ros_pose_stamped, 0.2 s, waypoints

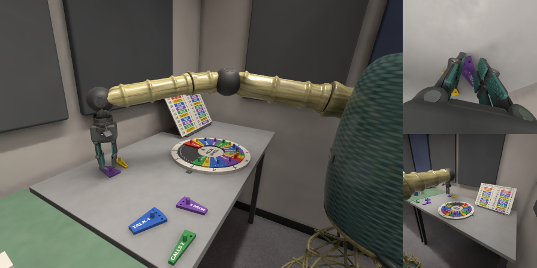R 928 164 55, -1 2 -100, 77 64 0, 28. Camera 353 644 417, 36 -87 -33, -92 -40 5
pose: {position: {x: 0.9278, y: 0.1636, z: 0.0552}, orientation: {x: -0.424, y: -0.906, z: -0.005, w: 0.007}}
gripper: {position: 0.0278}

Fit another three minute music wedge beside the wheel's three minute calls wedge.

pose: {position: {x: 0.9320, y: 0.1588, z: 0.0508}, orientation: {x: -0.424, y: -0.906, z: -0.005, w: 0.005}}
